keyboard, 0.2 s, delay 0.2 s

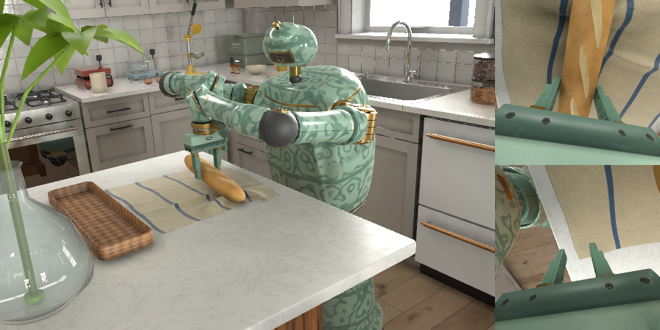R -122 453 1495, 1 100 0, -82 1 -57, 40. L -140 463 1300, 0 100 1, -81 0 -58, 55. Base. Camera 514, -2 33 95, 100 5 0

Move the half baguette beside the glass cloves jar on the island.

L> d6 f3 s7 x3
